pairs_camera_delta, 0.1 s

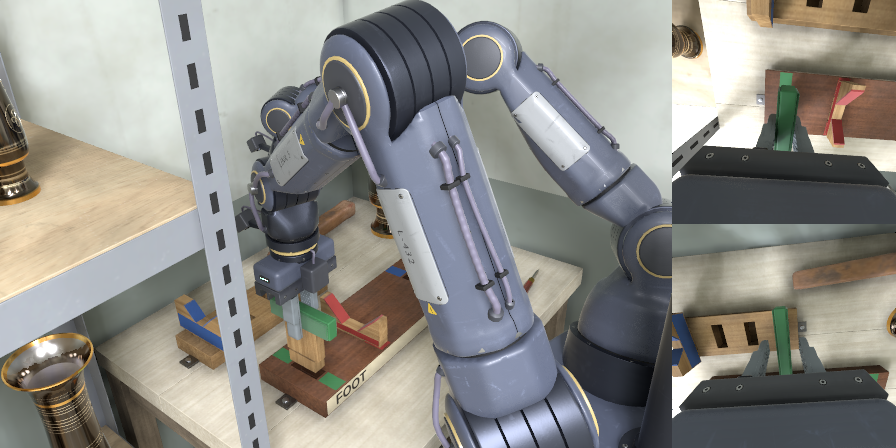R -76 16 1110, 0 86 52, 65 -39 65, 42. L -47 141 890, 7 88 48, 65 -40 65, 21. Camera 653, -6 -88 -48

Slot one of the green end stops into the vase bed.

R: position x=+0 y=+6 z=+3 | L: position x=+0 y=+1 z=+1 grip=-21
